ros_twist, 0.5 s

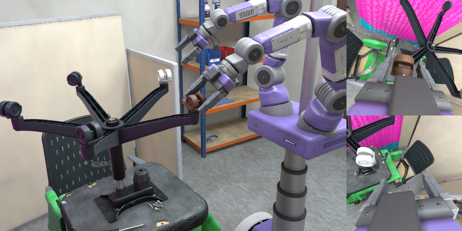R 432 -312 583, 63 -40 -66, -21 -91 36, 94. L 627 124 526, 72 -23 -65, 1 -94 34, 73. Camera 1117 932 860, -42 -83 -37, -88 47 -4

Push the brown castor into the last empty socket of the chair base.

right_twist: {linear: {x: 0.000, y: 0.000, z: 0.000}, angular: {x: 0.00, y: 0.00, z: 0.00}}
right_gripper: {position: 0.094}
left_twist: {linear: {x: -0.030, y: 0.009, z: 0.029}, angular: {x: 0.00, y: -0.01, z: 0.00}}
left_gripper: {position: 0.094}
